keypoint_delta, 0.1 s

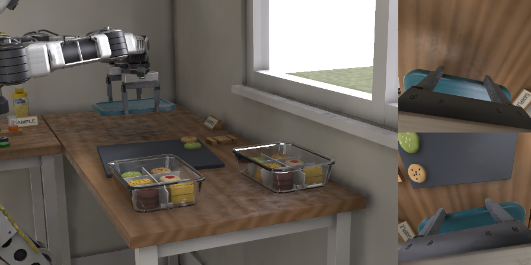R -197 376 1984, 0 100 -1, -93 0 -36, 93. L -276 376 2184, -1 100 1, 93 0 37, 93. Base. Camera 1268, -1 22 97, 100 3 0

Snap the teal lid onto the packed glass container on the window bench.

R498499502495499500503499505 L501499497506500498497500496 B497500500
